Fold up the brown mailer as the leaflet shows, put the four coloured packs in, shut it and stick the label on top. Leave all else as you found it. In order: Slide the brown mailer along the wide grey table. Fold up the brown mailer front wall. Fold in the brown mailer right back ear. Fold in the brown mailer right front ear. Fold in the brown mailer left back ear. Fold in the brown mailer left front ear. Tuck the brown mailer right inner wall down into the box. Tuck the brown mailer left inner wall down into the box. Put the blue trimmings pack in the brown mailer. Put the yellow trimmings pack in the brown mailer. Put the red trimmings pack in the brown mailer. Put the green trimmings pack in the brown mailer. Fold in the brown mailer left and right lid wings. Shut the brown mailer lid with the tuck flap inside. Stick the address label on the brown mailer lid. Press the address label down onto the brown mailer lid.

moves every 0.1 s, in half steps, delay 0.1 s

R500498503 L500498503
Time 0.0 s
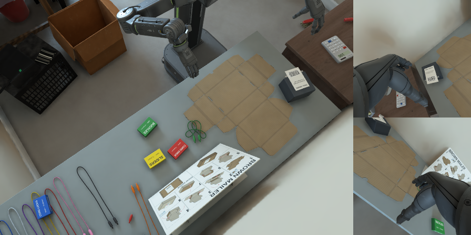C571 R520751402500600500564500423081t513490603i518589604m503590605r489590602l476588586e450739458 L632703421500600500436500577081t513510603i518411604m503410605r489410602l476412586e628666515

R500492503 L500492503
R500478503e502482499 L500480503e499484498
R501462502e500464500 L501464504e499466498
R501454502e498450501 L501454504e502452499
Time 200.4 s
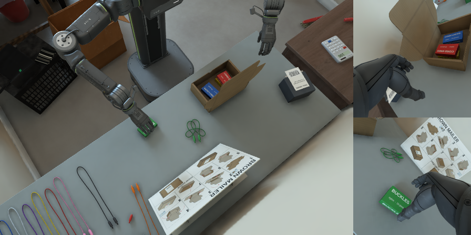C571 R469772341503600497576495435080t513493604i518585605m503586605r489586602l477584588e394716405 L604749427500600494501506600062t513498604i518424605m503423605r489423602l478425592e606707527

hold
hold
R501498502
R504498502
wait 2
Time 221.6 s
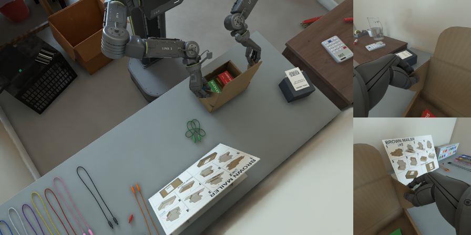C571 R539747367564575482473499404004t522536602i525555606m503548604r490545601l477546592e446691392 L590747403495575434400500507003t519464602i517445606m502451605r490457602l477455592e599693499

R486498501502460499500t498494500i499505499m500506500r500507500l499508500 L503498513498540501500t499503500i500495500m500495501r500497499l500495500e525526557
R483498504502462499500t494483501i497508499m500512500r500513500l499513500 L503498516498538501500t496514501i500492499m500490500r499485501l500487500e524524558
R479498506502464499500t494489502i496501500m500506501r500509501l500506500 L501498520498536501500t495512501i500498499m500495500r499486500l499490500
R479498506500464500500t494488502i496503500m500508501r500510501l500509500 L502498522500536500500t496514502i501496500m501493500r500487500l499488500
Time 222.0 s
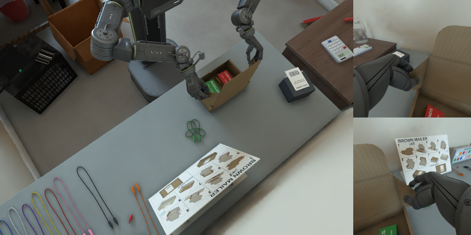C571 R537747367566575495493500400020t519527603i523561606m503556604r490554601l477556592e438693391 L590747405482574436404500527016t517470603i517440606m502444605r489449602l477447592e602695507

R479498506500464500500i496502500l500507500 L502498522500536500500t498506501i501500500m501498500r500495500l500494500
R479498506499464498500t497489500i497508499m501510500r500510501l500512500 L502498522500536500500t499509501i501494500m501493500r500492501l501491500
R484498505499472498500t498491500r500508500 L501498517500528500500t499510500i500493499m501491500r500491501l501491500
R490498503499482498500i499504500l500506500 L502498512500518500500r500492500
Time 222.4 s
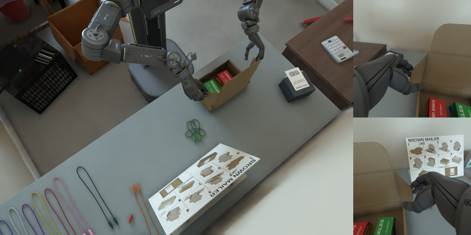C571 R533746369566575509514500401037t514516604i519566605m503564605r490564602l477566592e429694392 L590747409469575441412500547032t514481604i518436606m503439605r489438602l477436592e604698516

L499498506i500498500
R498500501 L500498503m500499500
hold
Lt500501500
hold
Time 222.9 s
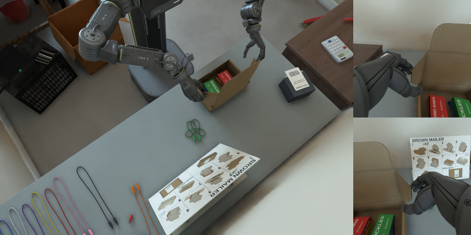C571 R533747369566574512519499402044t513511604i518568606m504568605r490568602l477570592e426695392 L590747410466575443414500551043t513489604i518432606m504432605r489432602l477431592e605698518

hold
R500500503
R500500503501500502500
hold
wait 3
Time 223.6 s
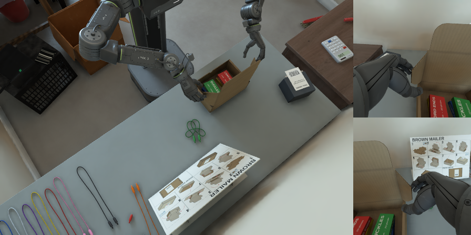C571 R533747369565575513519500402044t513511604i518568606m504568605r490568602l477570592e427695392 L590747410466575443414500551044t513489604i518433606m504432605r489432602l477431592e605698518

R492500483502496490500t500499500r500501500 L521500504491502505500m500499500l500499500
R484502461504494479500m500501500l500501500 L541502506483504511500t500501500i500499500r500499500
R477504446504492473500 L559504509477506516500
R476504442506490472500 L560504508477508516500
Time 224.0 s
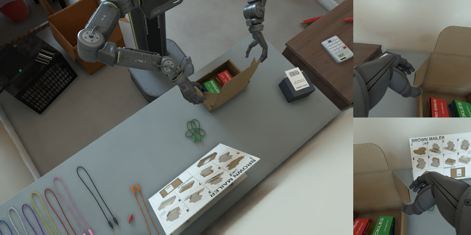C571 R531747364571568516522500402045t513511604i518568606m504568605r490568602l477571592e423699392 L596747410461568438415500553045t513489604i518432606m504432605r489431602l477430592e606702523

R483504444506486472500 L557504500477512516500e504518520
R494504448507484474500 L549504491477516516500e500504497
R502502452507482474500 L545504482477520516500
R508502455507480474500 L539502479478520515500
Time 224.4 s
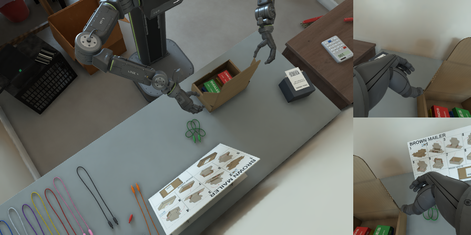C571 R530748355579556526531501405045t513511604i518568606m504568605r490568602l477571592e422701392 L604748409449556434420499561045t513490604i518432606m504432605r489431602l477430592e606703524

R518496468505480478500 L524496473482518512500
R530490483505482483500 L506488467486516511500
R540486499504484486500e558488492 L490486462489516509500e490478436
R541488503504484489500e551502490 L484486461491516508500e490490443
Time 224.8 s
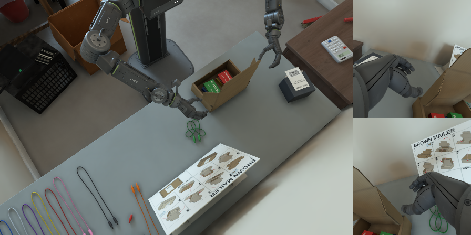C571 R535746351581546537542500409045t513511604i518568606m504568605r490568602l477571592e431697391 L606746403439545435427500569045t513490604i518432606m504432605r489431602l477430592e604697515

R529492505504488492500 L486492473494512505500e494500461
Le497502477
hold
hold
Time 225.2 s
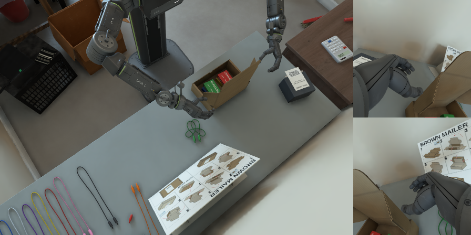C571 R539746352580542542546500411045t513511604i518568606m504568605r490568602l477571592e434698390 L605746400434542437431500572045t513490604i518432606m504432605r489431602l477430592e604697511

hold
hold
R507498515500492500500m500499500l500499500 L486498498500508500500t500499500i500501500m500501500r500501500e497498490
R514496527500484500500e517498499 L471496495500516500500e496498483
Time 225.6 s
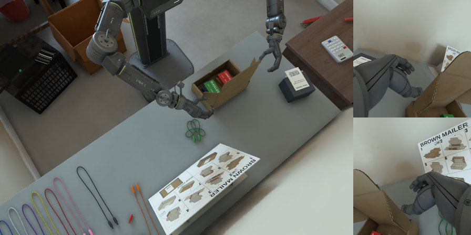C571 R539745352580542542546500411045t513511604i518568606m504568605r490568602l477571592e434698390 L605745400434542438431500572045t513490604i518432606m504432605r489431602l477430592e604697511

R520496538500476500500e523502497 L459496494498522501500e494498477
R524498540500472497500m500501500e527508496 L455496492497526503500t500501500i500499500m500499500r500499500e495504471
R527498537502472496500m500501500e533514494 L456498487498528504500t500501500i500499500m500499500r500499500e494508464
R532498533503472495500t500502500i500497500m500498500r500498500l500498500e538518493 L458498483498528504500t500498500i500502500m500502500r500502500l500501500e493516459
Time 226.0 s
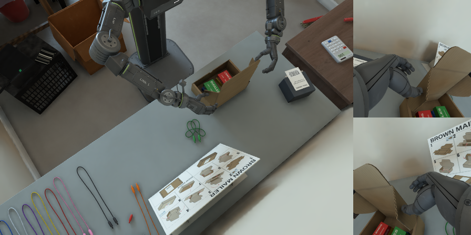C571 R542745358574542553558500418045t513511604i518568606m504568605r490568602l477570592e437698390 L598745399427541446441501581044t512489604i518432606m504432605r489432602l477430592e603697508

R535498531t501506500m500498500 L458500480498520504500t501494500i500504500l500503500e496520467
R535498531505490496500t501515498i500493499m500496499r500494500l500494500 L460498479498510504500t501486498i500508499m500504499r500506500l500506500e501528479
R533498528502502496500t502527494i499487498m500493499 L465498479498498504500t502474494i500514497m500507498r500505500e503526487
R528498521502508496500t503528491i499485496m500491498r500494500l500494500 L471498480497490503500t503472492i500515497m500509498r500507500l500506500e502520493
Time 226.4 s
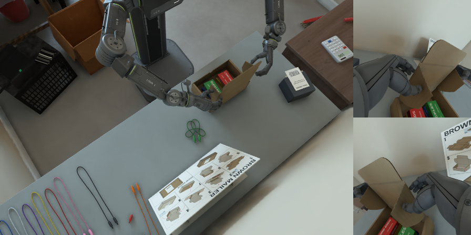C571 R548745363569539561566500425033t512519604i518563605m504565605r490564602l477566592e442700389 L592745395420539454450500587032t513481603i518437605m504435605r489435602l477434592e603699503

R523498515500514497500t504527490i499485496m500490498r500495500l500495500 L478496482497486503500t504472489i499517496m500510498e503518497
R518498509500516500500t503517494m500494499 L482496487498484501500t503479491i499515496
R513496507499512498500t502514494i500485496m500492499r500497500l500497500 L487496490497488500500t503481491i499518494m500509498r500503500l499503500
R511496504496508498500t502511496i500484496m500493499r500493500l500493500 L491498492497492497500i500519493m500509498r500507500l499508500
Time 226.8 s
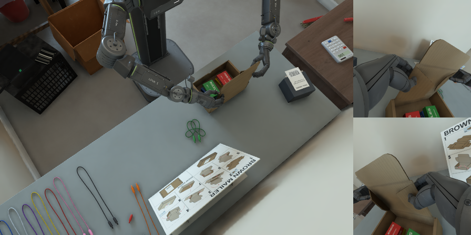C571 R552745365574538556560500420002t513539598i517553603m504555603r490559602l477560592e442702389 L589745392424537448443500582003t513462599i517446603m504445603r489441602l477439592e603702504

R511496504495504497500t503513494i500483495m500492499r500493500 L494498492495496497500t503484492r500507500l500508500
R510498502493502495500t504516492i500482494m500492498r500493500l500494500 L492498491493498495500t503482490i501517494m500506499r500507500l500507500
R511498504493500495500t504519490i500482493l500496500 L491498492493500495500m500506499l500504500
R512498506493498495500t505520489i501481492m500492497r500496500l500496500 L490498490493502495500t503480489r500503500l500503500
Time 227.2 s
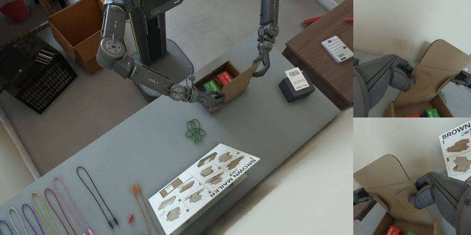C571 R553745364576538552558496418000t512538600i515551604m503551604r490551602l477552592e441705388 L589745391426538444441504580000t513461600i520450604m503450603r489449602l477448592e604706505

Rt505521489m501492497r500495498 L489498493495502497500i497518493m501507499r500503500l500503500
R510500510497498497500
R509500511 Lt503479488i494518492m500506498r501506498
hold
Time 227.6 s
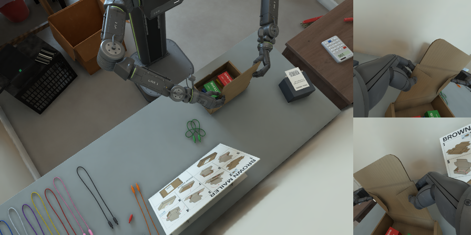C571 R553745364577538551558493419000t511538600i514550604m504550604r489550602l477550592e441707388 L590745390427538443441506580000t514463600i525452604m504451603r489452602l477451592e604707505

Ri503481492l500498499
hold
Li491518491m501505498
Ri499482492m500492496r500497499l499498500 Lt503476486i492514494r500505498
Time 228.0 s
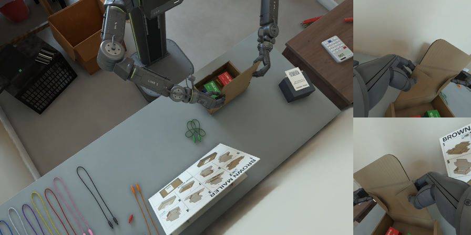C571 R553745364577538551558493419000t512537600i518550604m504550604r490550602l477550592e441707388 L590745390427538443441506580000t514463601i525452604m503452603r490452602l477451592e604707505

R509498511 L485498494
hold
R507498515492498493500i493484492l500501500 L484500500491502495500i497516492m500507497
R501500520480496485500 L482502509479500486500
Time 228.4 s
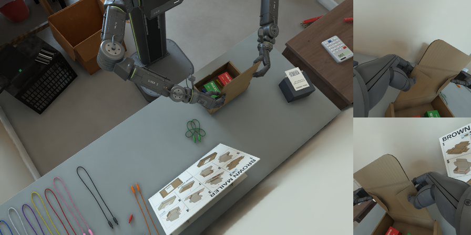C571 R553745363577538551557493418000t513537601i525549604m504549603r489549601l476549592e441707388 L590744390427538443441507580000t512462600i519450605m504451604r489451602l477451592e604707505

R496504527468496477500 L479506519470500478500
R489506532463496473500i494482491l500498499 L476508527463500473500
R483508537459496471500 L472510533460500473500t505478487
R480510542458498470500 L469512535459500471500
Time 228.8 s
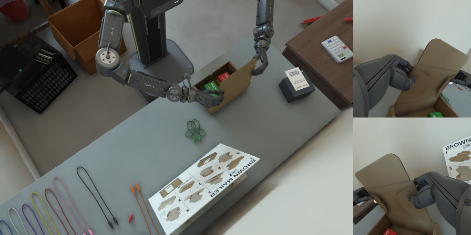C571 R551746366581536546557473422000t513537600i523550604m504550603r489549601l477549591e435719388 L588745393432536437443528577000t512461600i520450604m503451604r489452602l477451592e606721511

R478516546458498470500i493480490r501498499 L466518538459500471500
R475522548461498470500 L466524540459500471500r501503499
R474528547462498472500 L466530540463500473500
R474536544467500475500t504520489i496479490m500492496 L466536538466500476500t504480488i497518492
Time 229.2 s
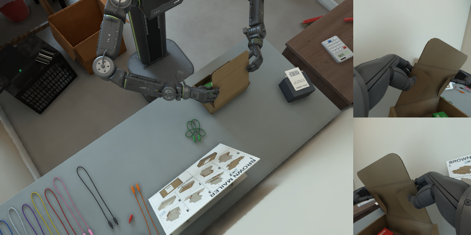C571 R546748373587531538549444433000t512538600i520551605m504550604r490549601l477548591e426742394 L583748401438531428450556566000t513461600i520449604m503451604r489452602l477451592e601746521

R477540542470500478500 L468542536471500480500
R479544540474500480500 L469546535475500482500
R484540531479500486500 L476540527480500485500t503480488m500508496r501506497
R492528519488500492500 L484528515
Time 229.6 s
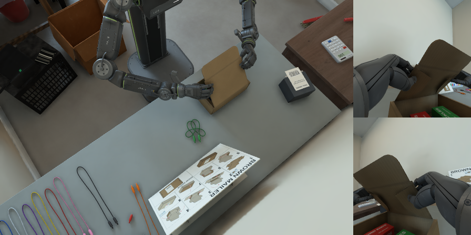C571 R542753379590527534542430442000t512537601i520550604m503550604r490550602l476549591e424752398 L579753406442527423457570557000t513461600i519450604m503450604r489450603l477451592e596756525

R500516510t506521489i497481491m501491495l502498500 Li498516493r501508496
hold
hold
Ri501484492 Li496513495r501507497
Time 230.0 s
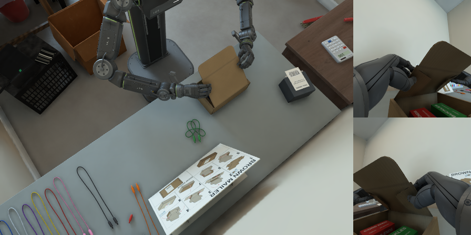C571 R541755380591525533540426445000t512537601i515549604m504550603r490551602l477550592e423755401 L578756408442525422459574554000t512462600i521451604m503450604r489449603l477451592e594759527

Rt506519491i501486494m500492496r500497499l500497499
R504504502t505514494i499487495m499493497
R501500502t502510496i497490496m499495498r500498499l499498500 Li498515493
R499500498503500503500t501504499i502497499m500498499r500499500l500499500 Lt505478488i498518492m501511496l500502500
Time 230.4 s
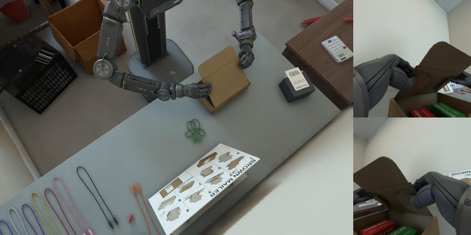C571 R541756380591525533540427445001t512536602i517549604m503550604r490551602l477550592e423755401 L578756408442525422459574554000t511461600i518450604m503449604r489449603l477451592e594759527

R497500497t501500500i503500500m501500500r500501500l500501500
R496498495505500503500t500500499i501501500m501501500l500502500
R495498494t500501499i501500500l500501500 Li500519491r500507497
R492496493504502502500t500501499i501500499r500501500l500501500
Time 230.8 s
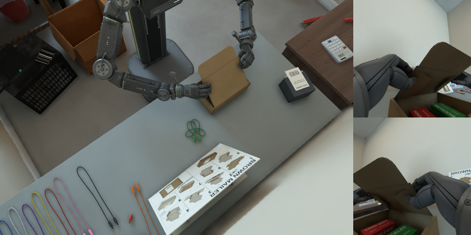C571 R541756379591526533542428444006t512533602i520550605m504551604r490552602l478552592e422754400 L578756407442525422459574554000t512462601i517451604m503450604r489449603l477453592e594759527

R491496492504502502500t501499500i501503500m500503500r500503500l500503500 Lt505477486i499518492
R487498493506504501500t501489501i501511500m500510500r500509500l500511500 Li496513495
R484498490508504501500t501492501i499506501m500505501r500503500l500506500 Li495510496r501506498
R480500488510506500500t501486501i498508501m499508501r500507500l500509500
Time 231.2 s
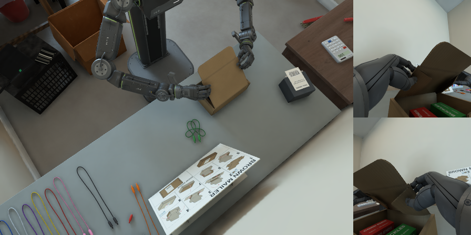C571 R539755378591526533541431441022t512524603i521558605m504558604r490558602l478559592e421754401 L578756407442525422459573554000t513462601i520451605m503450605r489449602l477453592e594759527

R474502480511510501500t501490501i497503501m499504501r500503500l499503500 Lt504476486i497517493m501512495l500501500
R449502462517518505500t501485500i498508500m499509500r500508500l499508500
R425500442522528508500t500496500i499503500m500504500r500503500l499503500
R425498442524532514500t500496500i499508500m500508500r500507500l500507500 Lt503475485i495513495m501512494l500501500
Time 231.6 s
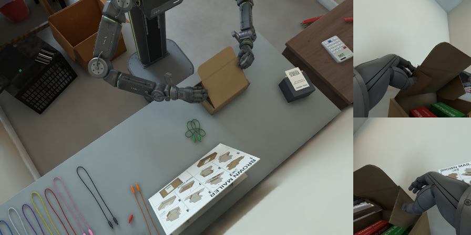C571 R532756371593526526537437431042t513510604i518564605m503566605r490564602l477566592e415754403 L578756407442525422459573554000t513463601i523452605m503451605r489450602l477454592e594759527

R441494455523534520500m500505500
R461490470522532524500t500494500i500510500m500510500r500510500l501507500
R471488480521534526500t500498500i500503500m500503500r500503500l500503500 Li496516493
R477486485520534528500t500494500i500506500m500506500r500506500l500504499e513554536
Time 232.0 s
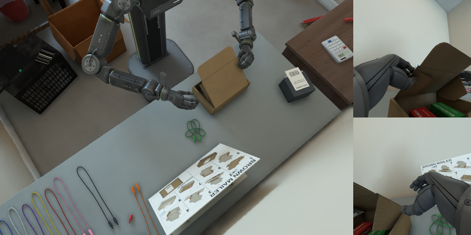C571 R524755365593533514530450419052t513508604i518572606m503573605r490572602l477573592e409757408 L577756407442525422459573554000t512462601i520451605m503450605r489450602l477454592e594759527

R480486488520532528500t500497500i500502500m500502500r500502500e520542522 Li498518491
R488482492513524528500t500493500i500507500m500507500r500507500l500506498 Li500521490
R499478498504512530500i500504500m500503500l500504499
R509470505494496533500
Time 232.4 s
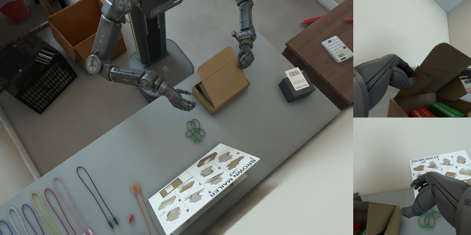C571 R521753362588548503523463410063t513503604i518577606m503578605r490577602l477577591e412764412 L577756407442525422459574554000t512462601i517452605m502451605r489450602l477454592e594760527

R520466512486484537500t500498500l500502499 Li499519491m501511494r500505498
R527464517482478538500
R529464520480476536500 Li498518492
R530464522480474536500 Li498516493m502511495
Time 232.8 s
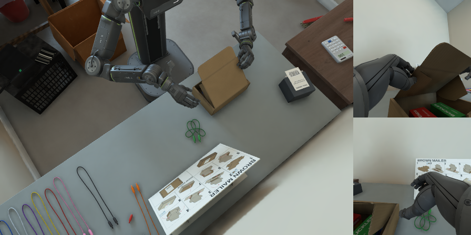C571 R524748364576565505538462416067t513500604i518579606m503579605r490579602l478578591e414756404 L578756407442525422459573554000t512462601i519452605m502451605r488450602l477454592e594760527

R530464522480474536500t500499500i500501499m500501500r500501500l499503499
R532464523482474538500 Li495511495r501504499
R532466523482476538500i500501500 Lt503474484i494508497m501512494
R531466526480476536500 Li494510496
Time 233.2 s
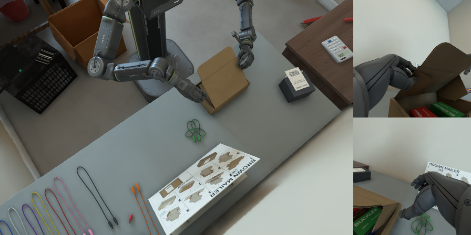C571 R529743368559580506558463427068t513499604i518579605m503580605r490580602l477580590e420747397 L578756407442525422459573554000t513462602i522452605m503451605r489449603l477454592e594760527

R531468526480474536500i500501500r500501500l500501500 Lt503474485i496516493m500514493r501506498l500501500
R530470527480474536500 Li497518492
R530472527483474537500
R531476526482476535500e558438476 Lt504473484i496515494m503511495
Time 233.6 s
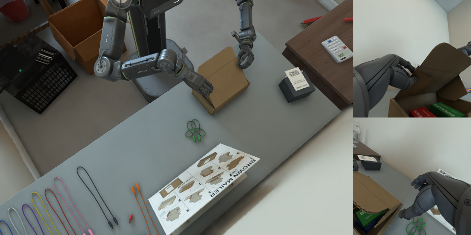C571 R534738372540592503575470441069t513499604i518580605m503580605r490581602l477580590e430740392 L578756407442525422459573554000t512463602i524453605m500451605r489450603l477455592e594760527

R533478528482476535500t500499500m500501500l500502499e554422477 Lt504472483i493507498m504509496
R532480531482478535500e549416481 Li493508497
R535482534487480531500i500501500m500502500r500501500e551422487 Li495515494m502512494
R548484544502494519500e558426492 Lt503474484i496520491m501516492l500501500
